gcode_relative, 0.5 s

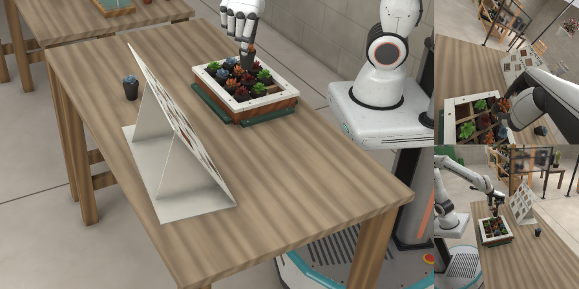R 478 -19 202, 2 1 -100, 42 91 2, 26, tips 21 33 177, 22 98 178, 9 62 94, -15 59 84, -31 57 76. Base. Camera 761 1387 914, -11 -79 -60, -99 13 1

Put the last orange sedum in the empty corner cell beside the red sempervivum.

G91 G1 X-22.9 Y-115.7 Z-16.8 A0.0 B0.0 C0.0 S11.4
